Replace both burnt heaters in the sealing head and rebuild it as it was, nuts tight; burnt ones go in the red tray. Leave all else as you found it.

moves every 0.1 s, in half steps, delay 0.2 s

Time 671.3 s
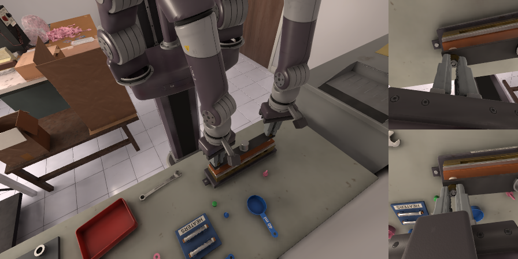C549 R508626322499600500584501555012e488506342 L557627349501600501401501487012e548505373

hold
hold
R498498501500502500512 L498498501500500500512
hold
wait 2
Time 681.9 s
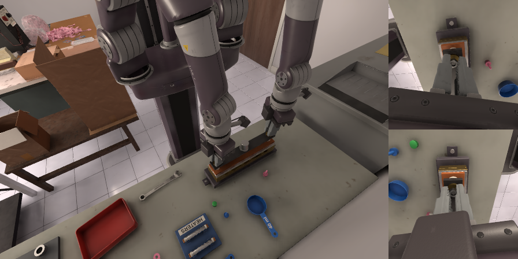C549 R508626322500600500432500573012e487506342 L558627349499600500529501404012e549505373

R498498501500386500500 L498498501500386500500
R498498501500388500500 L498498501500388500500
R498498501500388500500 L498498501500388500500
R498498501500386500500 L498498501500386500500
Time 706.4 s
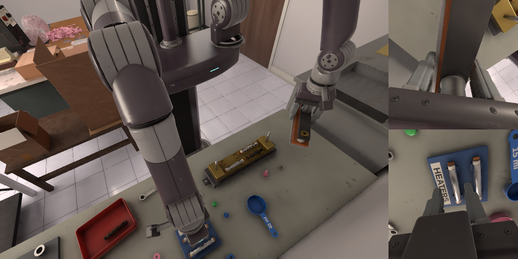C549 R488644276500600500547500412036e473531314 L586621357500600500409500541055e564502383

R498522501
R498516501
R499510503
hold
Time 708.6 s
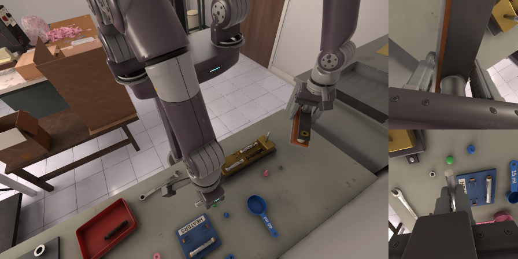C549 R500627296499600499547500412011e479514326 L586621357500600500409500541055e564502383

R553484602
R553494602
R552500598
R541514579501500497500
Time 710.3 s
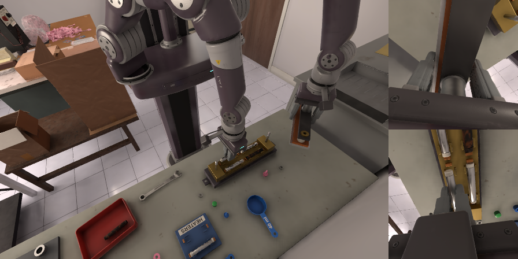C549 R521639333500600500547500412011e499517347 L586621357500600500409500541055e564502383

R496508501
R496508501
R498508501
R498508501
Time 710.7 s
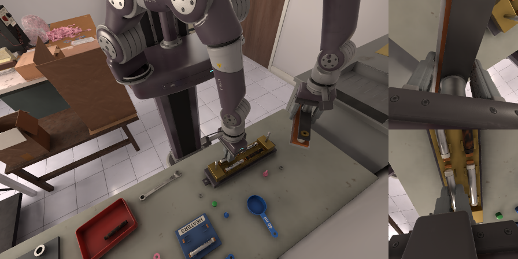C549 R521641333500600500547500412011e500519347 L586621357500600500409500541055e564502383

R496506501
R496508501
R496508501
hold
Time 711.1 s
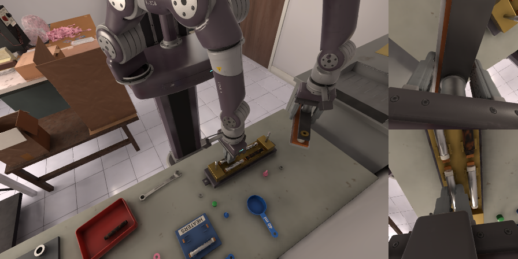C549 R521642333500600500547500412011e500520347 L586621357500600500409500541055e564502383

hold
R496498501
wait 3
R498498501500500500511
hold
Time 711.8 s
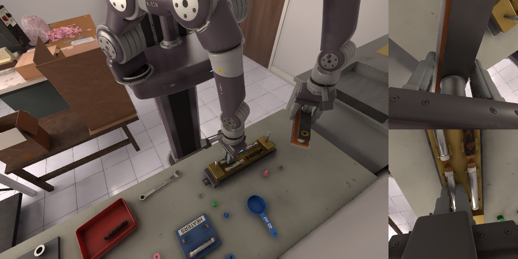C549 R521643333500600500547500412011e501521347 L586621357500600500409500541055e564502383

hold
R496490501
R496480501
R505474502
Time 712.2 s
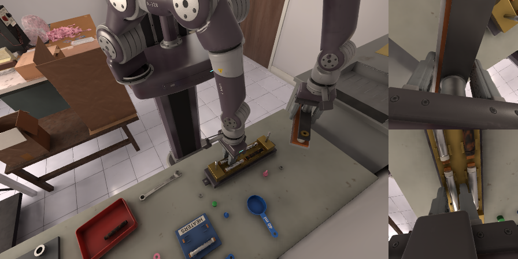C549 R521643333499600500547501412022e501521347 L586621357500600500409500541055e564502383

R516472503500500500514
R536480506
R558492509
R571496509
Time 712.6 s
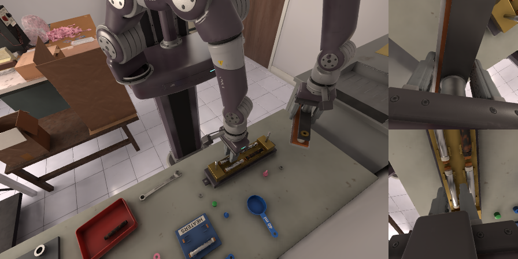C549 R523638334500600500547500412030e500517348 L586621357500600500409500541055e564502383

R574496510
R556496510
R534498505
R514498504
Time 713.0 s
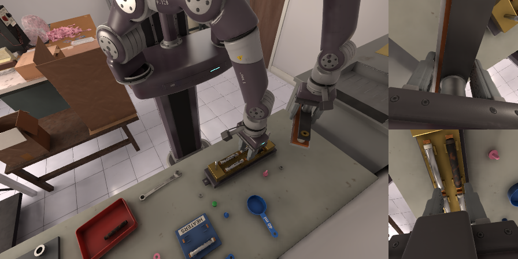C549 R538637335499600500547501412036e506521352 L586621357500600500409500541055e564502383

hold
R498498501
hold
R498498501499500498486
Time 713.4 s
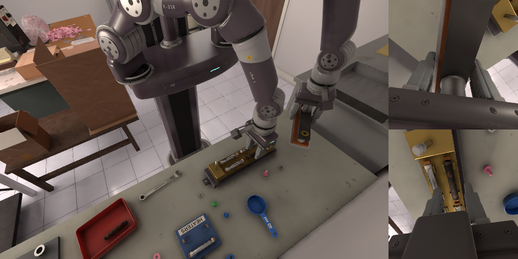C549 R543637336499600500547501412036e508523353 L586621357500600500409500541055e564502383

R501504504
R505512509
R505518509
R501522504
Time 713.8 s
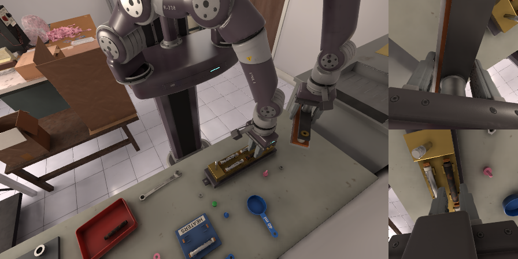C549 R544638337500600500547500412022e508523353 L586621357500600500409500541055e564502383

R498518501
R496512501
R496504501
R496500501
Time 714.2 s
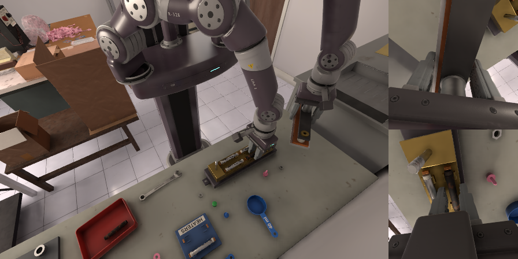C549 R545643337500600500547500412022e510528353 L586621357500600500409500541055e564502383

R496498501500500500478
hold
hold
hold
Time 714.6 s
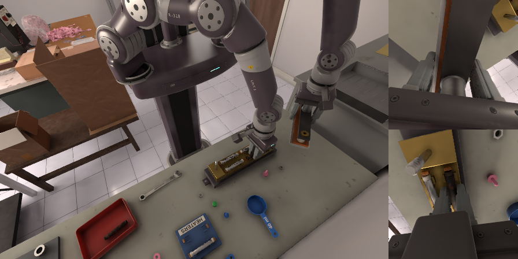C549 R545643337500600500547500412012e510528353 L586621357500600500409500541055e564502383

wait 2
R498484501
R498464501
R498438501
R494418500
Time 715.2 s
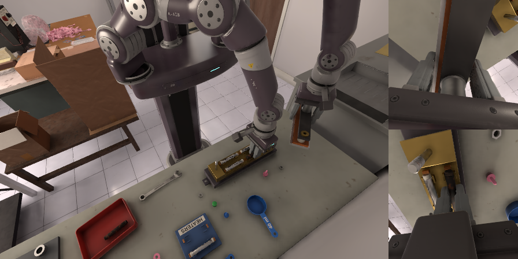C549 R545641337500600500547500412011e510527353 L586621357500600500409500541055e564502383

R482418496
R464436487
R438462475
R411484466
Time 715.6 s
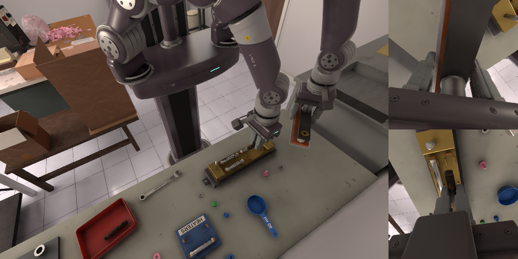C549 R544627337500600500547500412011e505515354 L586621357500600500409500541055e564502383

R394494459
R385496456
R383498457
R383498457
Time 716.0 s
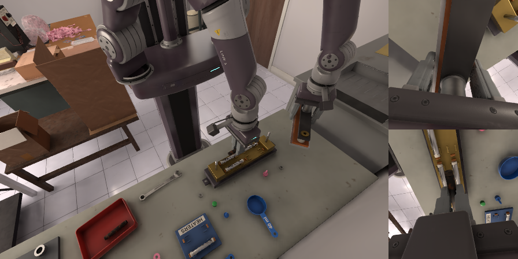C549 R523622328501600501547500412011e495506349 L586621357500600500409500541055e564502383

R385500456
R382506455499498503500
R382512455499494503500
R385518456498492501500
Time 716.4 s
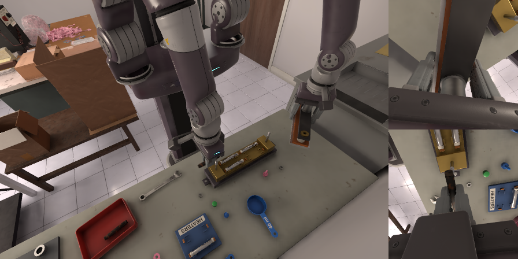C549 R498622318501600501547500412011e481502341 L586621357500600500409500541055e564502383

R385522458498492501500
R383524459499492503500
R383524457499492503500
R387524455499492503500
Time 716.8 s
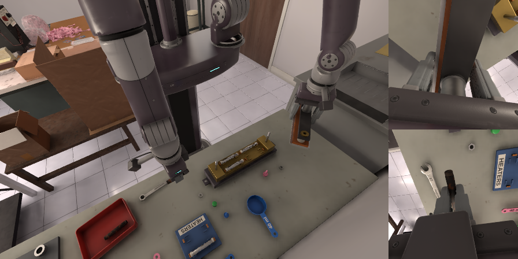C549 R474627308501600501552500414011e467504331 L586621357500600500409500541055e564502383

R387524455498492501500
R385524456498492501500
R385524456499492503500
R388524459499492503500
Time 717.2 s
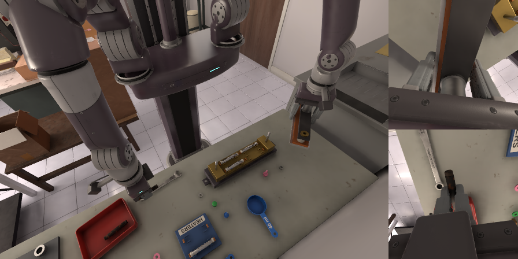C549 R449632298501600501557500418011e450509322 L586621357500600500409500541055e564502383

R392522460499492503500
R405518466499494503500
R432512475499496503500
R457508486
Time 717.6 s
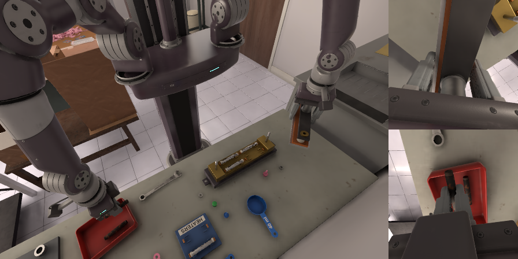C549 R426637289501600501561500421011e433517317 L586621357500600500409500541055e564502383

R478502493498498501500
hold
hold
hold
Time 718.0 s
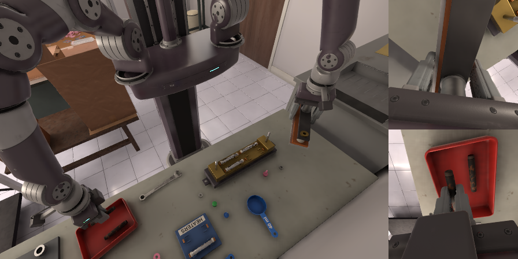C549 R418639286500600500563500422011e426520316 L586621357500600500409500541055e564502383

hold
hold
R501500502
hold
R501498504
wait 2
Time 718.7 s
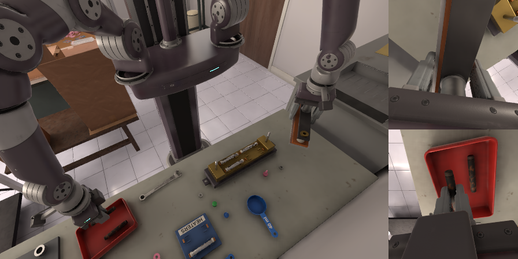C549 R418639286500600500563500422011e426521316 L586621357500600500409500541055e564502383

R499508503
R499522503
R501536502
R501544504
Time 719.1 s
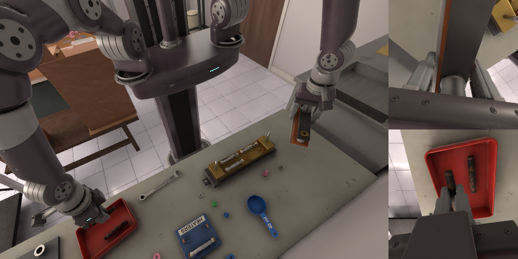C549 R418640286500600500563500422011e426521316 L586621357500600500409500541055e564502383

R499538504
R499526503
R499514503
R499508503
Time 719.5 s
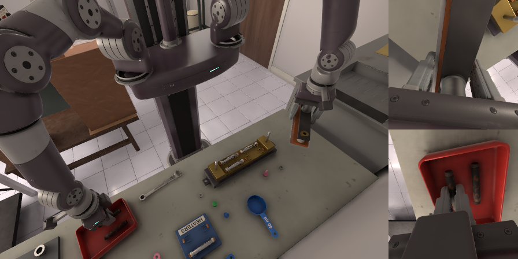C549 R418649286500600500563500422011e426529313 L586621357500600500409500541055e564502383

R499504503
hold
hold
hold
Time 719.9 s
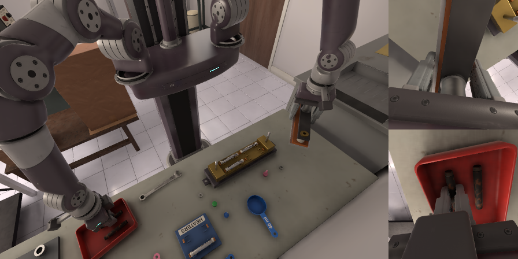C549 R418652286500600500563500422011e426531312 L586621357500600500409500541055e564502383

R499498503500500500512
hold
hold
hold
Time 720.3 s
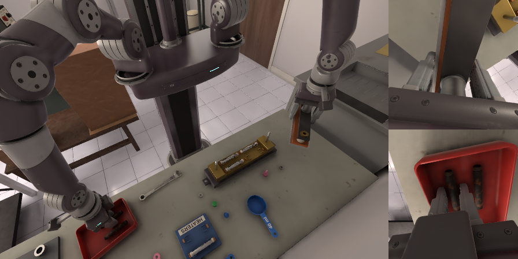C549 R418652286500600500563500422023e426531312 L586621357500600500409500541055e564502383

R501490502
R501476502
R501458502
R500438500
R512438498
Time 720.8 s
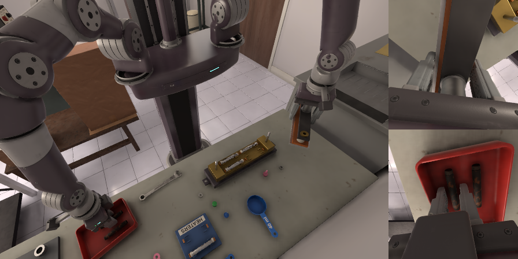C549 R418650286500600500563500422023e426529313 L586621357500600500409500541055e564502383

R534458494500502500500
R561478487500506500513
R586492478502508499500
R603498472502508499500
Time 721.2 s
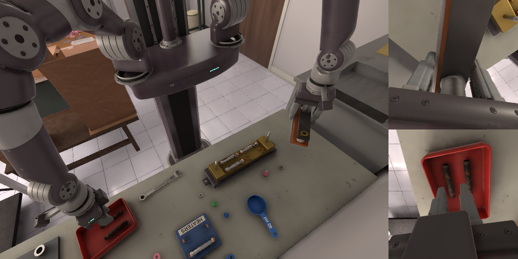C549 R422638285500600500562500422023e429520316 L586621357500600500409500541055e564502383

R611500471499508498500
R613498473499508498500
R613498473499508498500
R615500470499508498500
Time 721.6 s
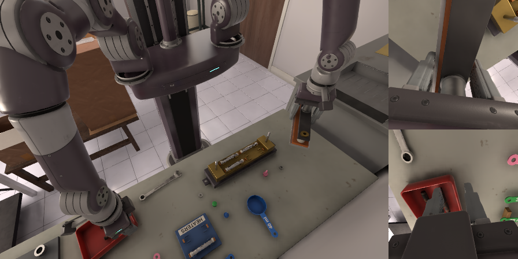C549 R444638279499600500557501418036e444520313 L586621357500600500409500541055e564502383

R613500471499508498500
R611500471499508498500
R609500472499508498500
R596506477499506498500
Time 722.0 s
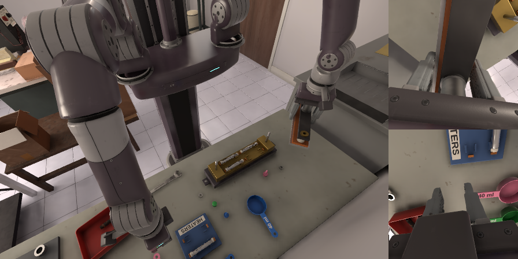C549 R469638272499600501552501415036e461525312 L586621357500600500409500541055e564502383

R572514483499506498500
R545522488
R520528495
R504522499
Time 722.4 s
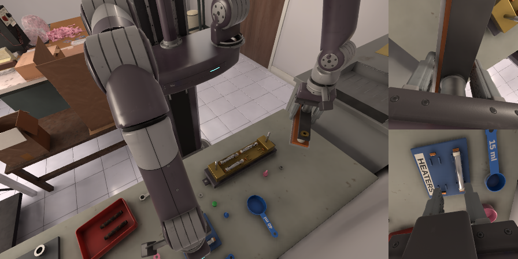C549 R490639267499600501548501412036e473533312 L586621357500600500409500541055e564502383

R498510501
hold
hold
hold
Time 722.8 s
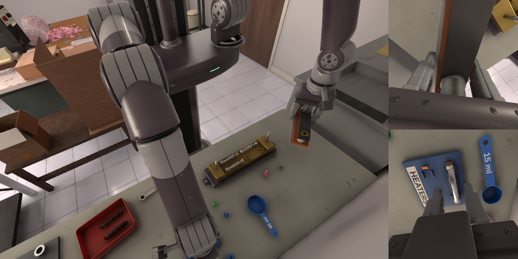C549 R493644266500600501547501412036e474538311 L586621357500600500409500541055e564502383

hold
R497498503
hold
R496496501
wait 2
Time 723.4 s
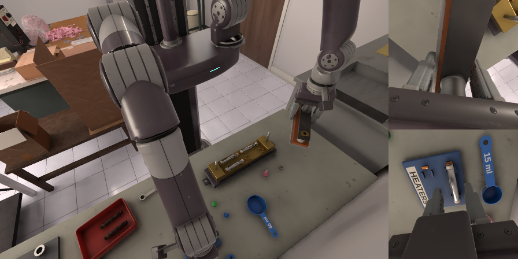C549 R493644266500600501547501412036e474538311 L586621357500600500409500541055e564502383

hold
R499510503500500500487
R499522503
R499526503
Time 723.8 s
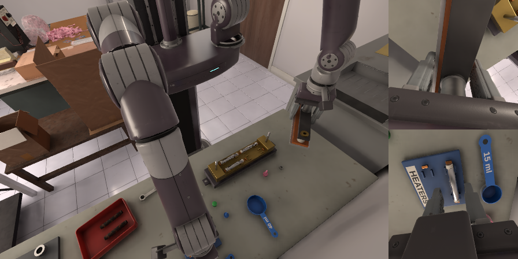C549 R493644266500600501547501412036e474538311 L586621357500600500409500541055e564502383

R497524503
R497518503
R499508503
R499502503
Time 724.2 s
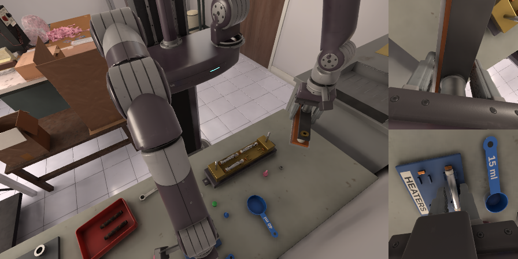C549 R493649266500600501547501412023e474543311 L586621357500600500409500541055e564502383

hold
R496498501498500501477
hold
hold
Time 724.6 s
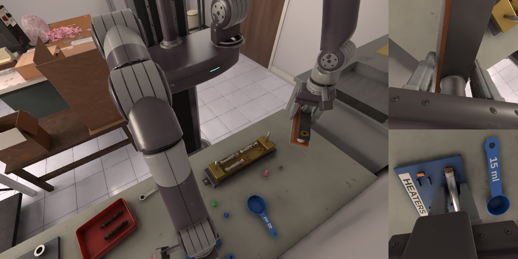C549 R493651266500600501547501412023e475544311 L586621357500600500409500541055e564502383

hold
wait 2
R499482503
R499464503
R503444509
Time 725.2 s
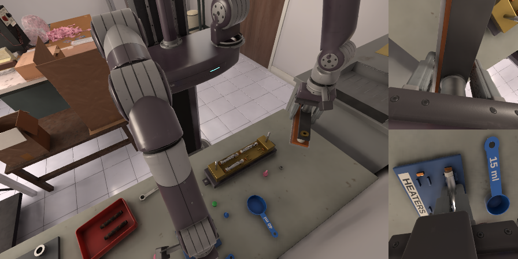C549 R493651266499600500547500412011e475544311 L586621357500600500409500541055e564502383

R511430519
R530432542
R547436568502500499500
R557438582
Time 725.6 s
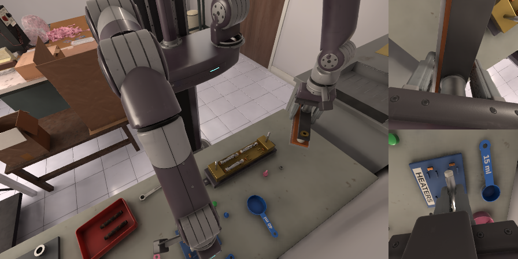C549 R495638269500600499547500412011e475534313 L586621357500600500409500541055e564502383

R561440589
R565450594
R569462599
R570478601
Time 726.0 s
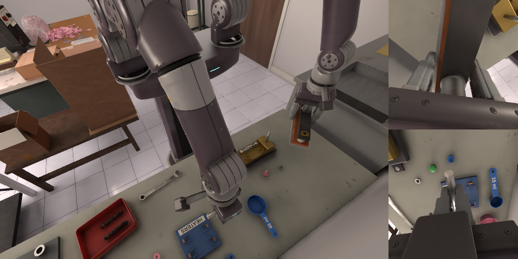C549 R509626287500600499547500412011e482518324 L586621357500600500409500541055e564502383

R572490602
R573496604
R571498604
R571500604
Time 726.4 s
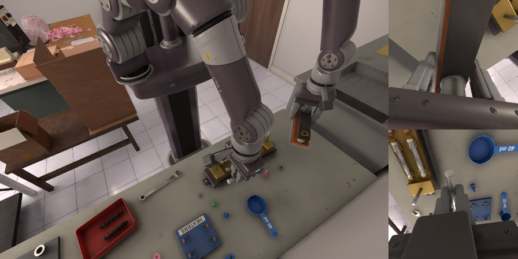C549 R525622309499600500547500412011e491512337 L586621357500600500409500541055e564502383

R567502599
R555510584
R542524564
R524550538
